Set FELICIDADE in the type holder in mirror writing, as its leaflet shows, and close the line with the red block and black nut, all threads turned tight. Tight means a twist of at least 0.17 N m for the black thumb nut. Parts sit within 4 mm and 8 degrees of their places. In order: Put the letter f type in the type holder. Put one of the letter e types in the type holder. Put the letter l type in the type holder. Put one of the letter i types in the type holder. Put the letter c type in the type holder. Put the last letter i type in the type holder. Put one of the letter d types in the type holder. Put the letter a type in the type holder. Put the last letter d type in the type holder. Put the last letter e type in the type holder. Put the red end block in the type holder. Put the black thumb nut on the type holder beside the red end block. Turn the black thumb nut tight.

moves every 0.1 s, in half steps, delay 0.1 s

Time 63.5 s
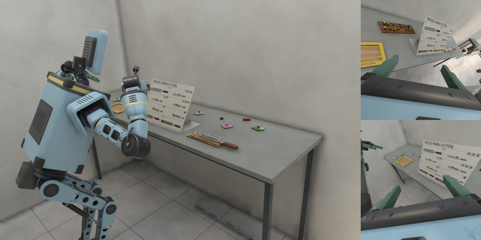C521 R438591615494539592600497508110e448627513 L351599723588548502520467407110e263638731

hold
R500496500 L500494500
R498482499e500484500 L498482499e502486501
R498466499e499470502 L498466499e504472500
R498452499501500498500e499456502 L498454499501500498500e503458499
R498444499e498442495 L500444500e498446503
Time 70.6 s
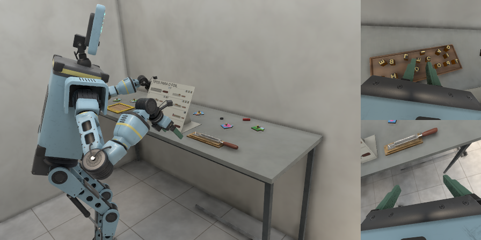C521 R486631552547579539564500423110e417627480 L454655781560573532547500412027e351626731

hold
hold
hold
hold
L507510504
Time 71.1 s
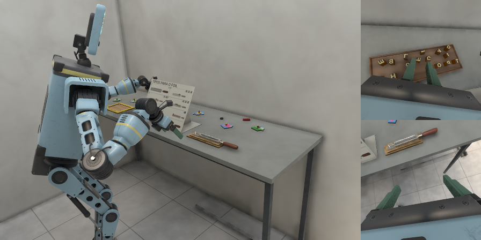C521 R486631552547579539564500423110e417627480 L453655781560573532547500412027e351626731

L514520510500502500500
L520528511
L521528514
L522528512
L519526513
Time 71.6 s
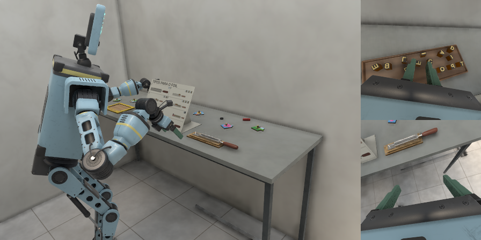C521 R486631552547579539564500423110e417627480 L458661784560573532547500412027e358627729

L514526510500502500500
L511524507
L505522503
L501520502
L500512500
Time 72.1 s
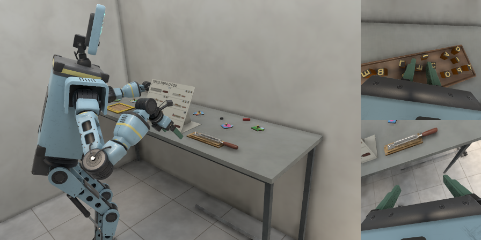C521 R486631552547579539564500423110e417627480 L461668786560573531546500411027e362627728

hold
hold
L500500500500500500482
hold
hold
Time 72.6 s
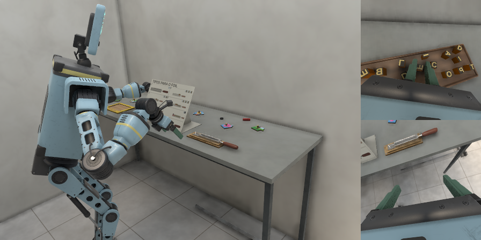C521 R486631552547579539564500423110e417627480 L461668785560573531546500411016e362627727

hold
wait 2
L498482499
L494464498500498500500
L481442495500496500500
L464430488500492500500
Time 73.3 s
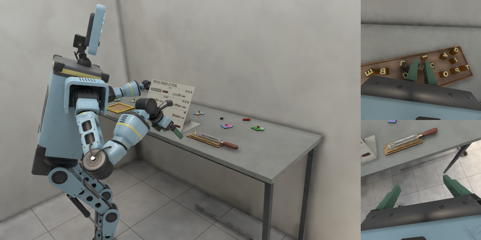C521 R487631552547579539564500423110e417627480 L459661785560573532547500412016e359626729

L442434478500488500500
L421450471500486500500
L409466468500484500500
L405472466500482500500e405494506
L406476465498482499500
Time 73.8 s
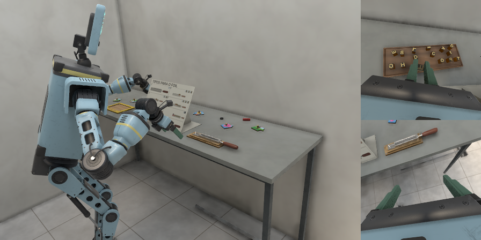C521 R486631552547579539564500423110e417627480 L439648778555573541559500419016e336624733

L406478465498480501500
L406478463499480502500
L410474457500478500500
L419470447500476500500
L428466437499472502500
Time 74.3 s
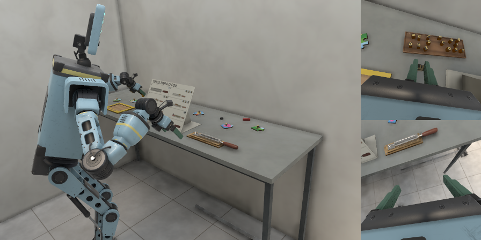C521 R486631552547579539564500423110e417627480 L415641766547573550573499432016e313616733

L442462429499468502500
L461458421499464502500
L482460421500466500500
L497464425500468500500e588542505
L506472439498476501500e591542499
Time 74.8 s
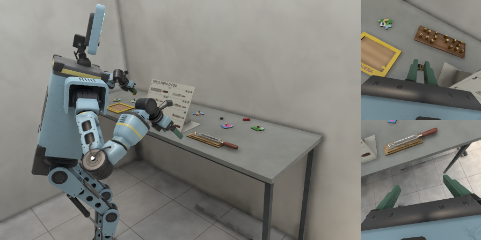C521 R486631552547579539564500423110e417627480 L406631746530573562590500456016e321620734

L511480459498484501500e569516504
L514484473500490500500e543474518
L513490476500492500500e527440530
L511488476500492500500e522424535
L510490478498492499500e523422529
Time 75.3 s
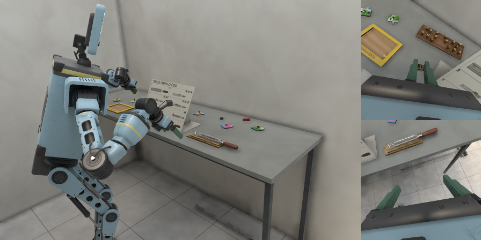C521 R486631552547579539564500423110e417627480 L409627738523573565594500466016e334612739

L510490478498492499500e525428523
L508490477498492499500e528430518
L510490478500492500500e534432513
L512490476500492500500e537436510
L514488477500492500500e540440506
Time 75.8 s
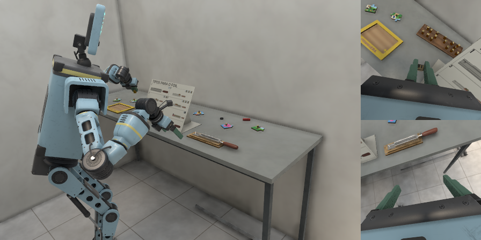C521 R486631552547579539564500423110e417627480 L412624732518573566597500474016e342593743

L514490477498492501500e541446503
L514488477499492502500e541450501
L514488477500492500500e540454496
L515488475500492500500e544452491
L518486472500490500500e551452487
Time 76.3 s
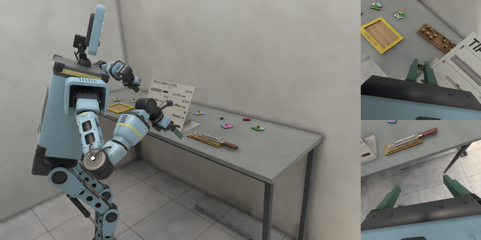C521 R486631552547579539564500423110e417627480 L415621725513573567598500482016e353580743

L513490481e536468489
hold
hold
hold
hold
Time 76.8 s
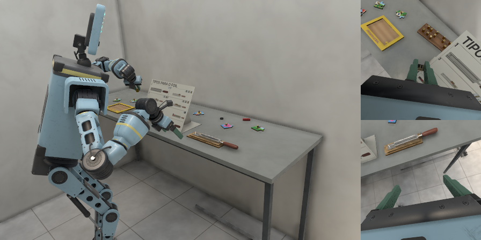C521 R486631552547579539564500423110e417627480 L417620723511573567599500485016e358576741

hold
B501498500
B501495500
B501493500
B502491500
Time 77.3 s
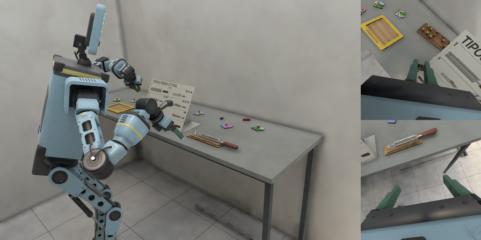C521 R487631551547579539564500423110e418627479 L418620722511573567599500484016e359576740

B503489500
B503488500
B503486500
B504484500
B505482500
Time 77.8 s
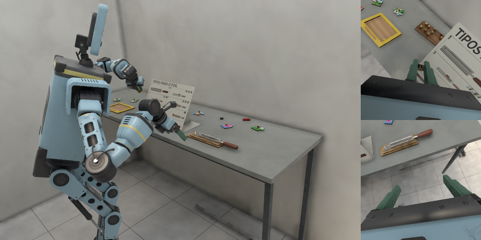C521 R492631545547579539564500423110e423627473 L422620716511573567599500484016e363576734

B505480500
B505478500
B505477500
B506476500
B507474500
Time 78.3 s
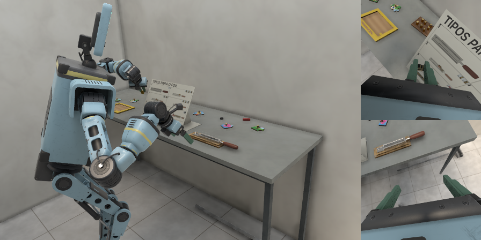C521 R499631535547579539564500423110e430627463 L430620707511573567599500484016e371576725

B507472499
B507470499
B507469500
B508468500
B508467500
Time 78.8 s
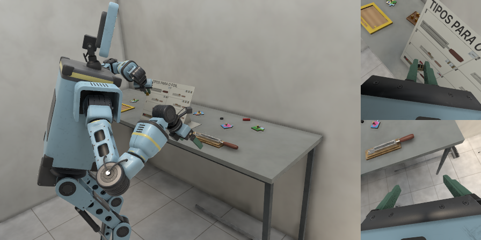C521 R510631522547579539564500423110e440627450 L440620693511573567599500484016e381576712

B509466500
B509465500
B509463500
B509462500
B509462500
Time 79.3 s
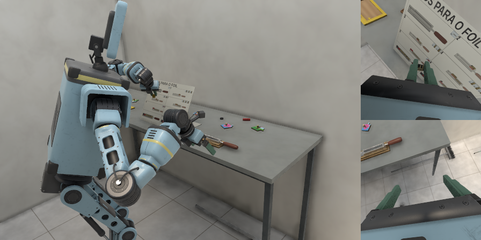C521 R522631507547579539564500423110e453627435 L453620678511573567599500484016e394576697

B509461499
B510460499
B510460500
B510460500
B510459500
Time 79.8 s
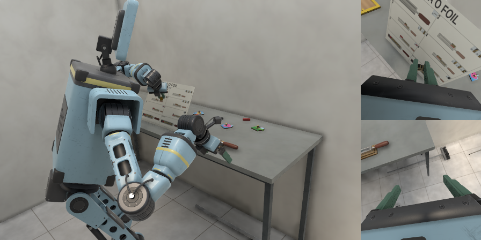C521 R536631489547579539564500423110e466627418 L467620661511573567599500484016e407576679

B510459500
B510459500
B510458499
B510458499
B510459500
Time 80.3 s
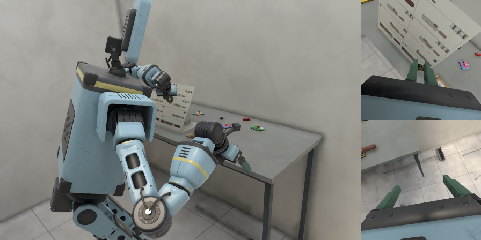C521 R550631471547579539564500423110e480627400 L481620643511573567599500484016e422576661

B510459500
B510460500
B510460500
B510460500
B510460500
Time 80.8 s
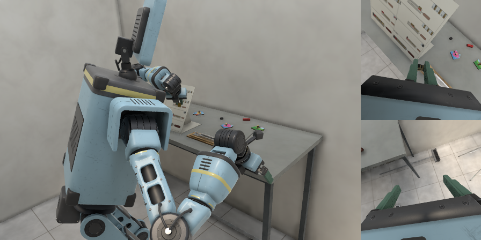C521 R564631454547579539564500423110e494627382 L495620625511573567599500484016e436576644

B509461500
B509462500
B509464499
B509464499
B508465500
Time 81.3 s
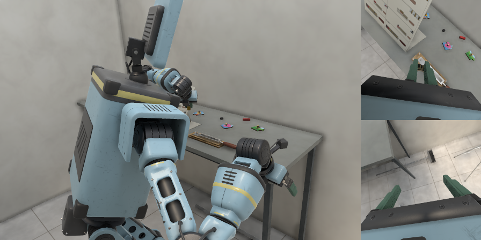C521 R576631437547579539564500423110e506627366 L508620609511573567599500484016e449576627

B508466500
B508468500
B508469500
B508470500
B507471500
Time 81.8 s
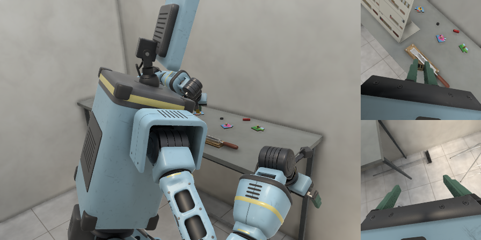C521 R588631423547579539564500423110e518627352 L519620595511573567599500484016e460576613

B506473500
B506475500
B506476500
B506478500
B505479499
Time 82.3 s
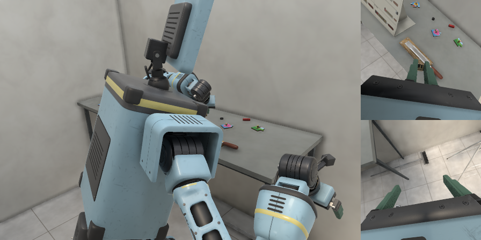C521 R596631412547579539564500423110e526627341 L528620584511573567599500484016e468576603

B504481499
L498500499 B504483500
B504485500
B503487500
B503489500
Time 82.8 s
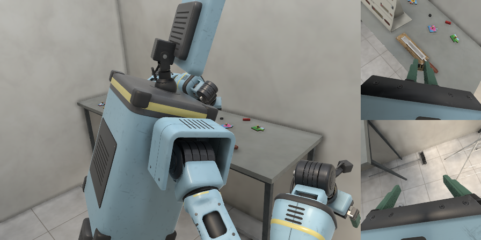C521 R602631405547579539563500423110e531627333 L534620576511573567599500484016e474576595

B502491500
B502493500
B501494500
hold
B500498500
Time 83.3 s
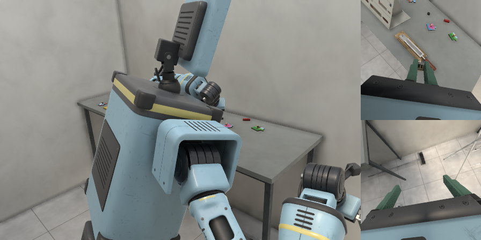C521 R604631402547579539563500423110e534627331 L536620573511573567599500484016e476576592

hold
hold
hold
L500508506500494500500
L502518515500486500500e509496496
L504530526500478500500e512486495
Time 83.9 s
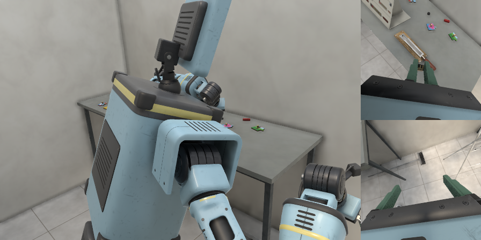C521 R604631402547579539563500423110e534627330 L536621574509573568599500487016e477576592

L506536534500470500500e516482494
L506542541500466500500e520484493
L506546541500464500500e522488493
L505544543500464500500e525488490
L505544543498464499500
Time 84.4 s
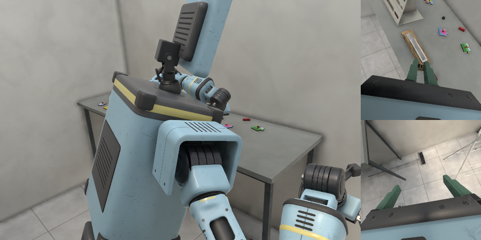C521 R604631402547579539563500423110e534627330 L537632584489573568599500516016e483572590

L505546543498462499500
L505552543500462500500
L505546543500464500500
L506546541500464500500
L507544537501468498500
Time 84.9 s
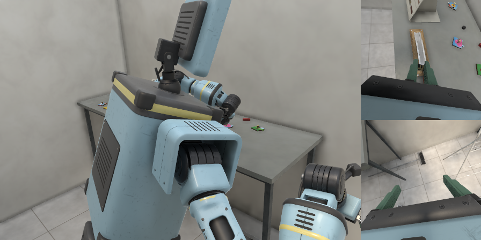C521 R604631402547579539563500423110e534627330 L538644596466573559587501549016e490579588

L506542533501472498500
L503538528500476500500
L502536523500480500500
L504536517500486500500
L503532511500490500500
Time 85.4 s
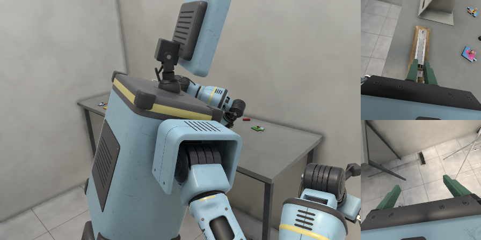C521 R604631402547579539563500423110e534627330 L539655604453573550573500568016e495586585

L501520504
hold
hold
hold
L500500500
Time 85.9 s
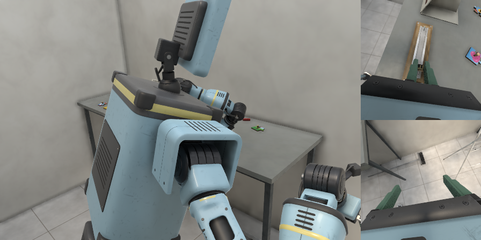C521 R604631402547579539563500423110e534627330 L540659605452573548571500570016e496587585

L501504498
L500508494
L500510492
L500508492
L500508494
L500510494
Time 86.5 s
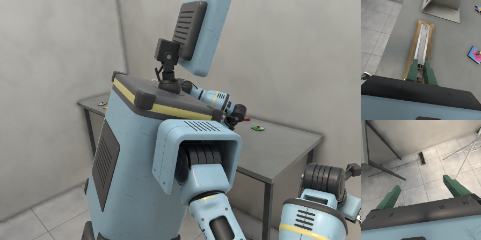C521 R604631402547579539563500423110e534627330 L540661604452573548571500570016e496588585

L500512494
L501510496
L503510497e505498497
L502510499
L502512499
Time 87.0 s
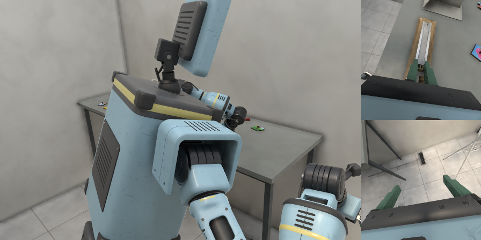C521 R604631402547579539563500423110e534627330 L540664602452573548571500570016e498589584

L501508498
hold
hold
L500500500501500498511
hold
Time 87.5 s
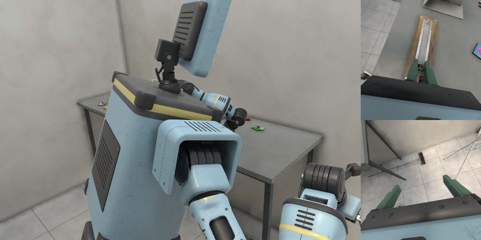C521 R604631402547579539563500423110e534627330 L540665602452573549571500570016e498590584

hold
hold
L500496500
L499482502500502500500
L500462508500504500500
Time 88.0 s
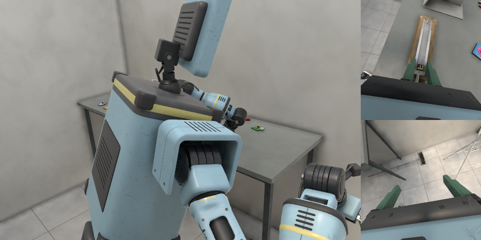C521 R604631402547579539563500423110e534627330 L540663602453573549571499570027e497589584

L502438523500510500500
L504422540500518500500
L505420559500526500500
L506426572500532500500
L507428578500534500500
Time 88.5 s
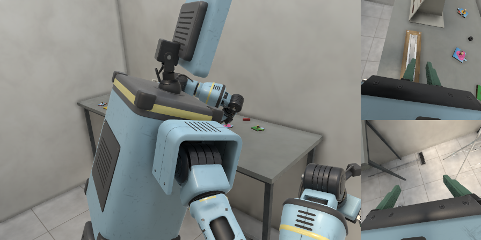C521 R604631402547579539564500423110e534627330 L541645615463573557583500555027e489579588

L508430581500536500500e457464514
L508430581500536500500e456464511
L508430581500536500500
L508432581500536500500
L508432581500536500500
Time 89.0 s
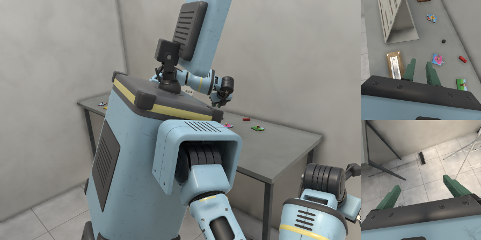C521 R604631402547579539564500423110e534627330 L543626636483574565597500525027e478571591

L508430581501536498500
L507432578502536499500
L505434576502534501500
L507440570500532500500
L507454553500524500500
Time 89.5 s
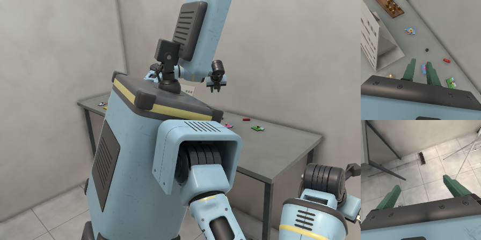C521 R604631402547579539563500423110e534627330 L545608657504574567600500494027e471568592

L505468536500516500500
L504484517501510498500
hold
hold
hold
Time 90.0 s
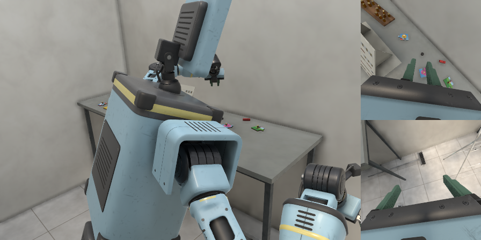C521 R604631402547579539563500423110e534627330 L546604662510574567599499486027e470567592

hold
B501501501
B502504502
B503507503
B504510503
B505513505
B507515506
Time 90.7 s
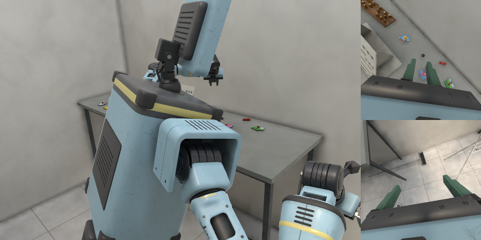C521 R604631407547579539564500423110e535627336 L544604666509574567599499487027e469568597

B508517507
B509520508
B510523509
B511525510
B512527511
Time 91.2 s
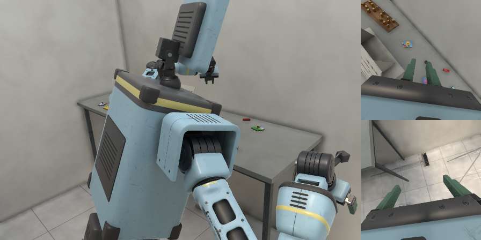C521 R605631422546579541566500425110e538627350 L537604679507574567599499490027e464567609

L500500500 B512528511
B513530512
B514533513
B515535514
B516536514
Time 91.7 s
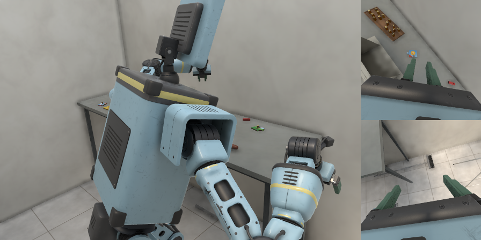C521 R606631446544579543570500428110e542627371 L526604700504573568600499494027e456567627

B516536515
B516538515
B517539515
B518540516
B518540516
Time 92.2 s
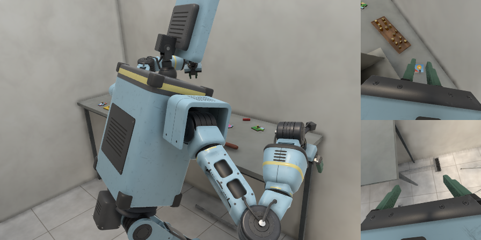C521 R605631476541579545574500432110e546627398 L511604725501573568600499500027e445567648

B517540516
B517541516
B518541517
B518540516
B517540516
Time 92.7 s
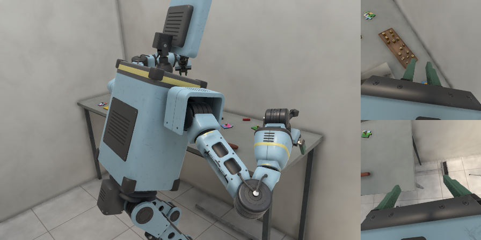C521 R602631508539579548578500437110e548627427 L493604751497574568600499506027e432567670

B517540516
B517539516
B517538515
B516537514
B515536514
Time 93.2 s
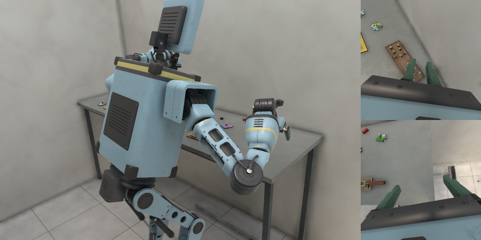C521 R598631538536579550581500442110e549627454 L475604774493574567599499512027e419567690

B515534514
B514532513
B513530512
B513529512
B512527511
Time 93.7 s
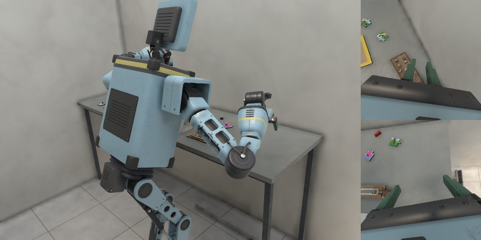C521 R593631564533579551584500446110e548627476 L459604793489574567599499517027e407567706

B511524510
B510522509
B509520508
B507518507
B506515506
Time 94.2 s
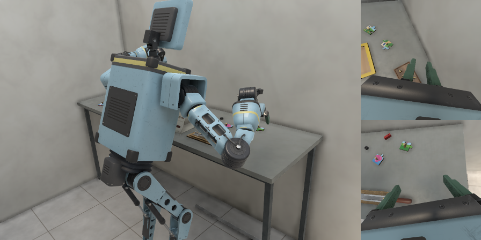C521 R589631581531579552586500449110e547627491 L447604806487574566598499520027e398567716

B505512505
B504509503
B503506502
B502504501
hold
